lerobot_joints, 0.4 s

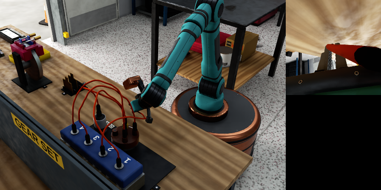R joints -35 15 101 -37 84 128, 673 268 42, 12 -64 -76, 99 16 2, 10. Camera 1064 1337 929, -30 -76 -58, -93 38 -1
{"j1.pos": -35.1, "j2.pos": 15.4, "j3.pos": 101.3, "j4.pos": -36.8, "j5.pos": 84.2, "j6.pos": 127.5, "grip.pos": 9}

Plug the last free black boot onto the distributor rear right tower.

{"j1.pos": -25.7, "j2.pos": 7.5, "j3.pos": 98.8, "j4.pos": -7.3, "j5.pos": 66.5, "j6.pos": 127.2, "grip.pos": 0}
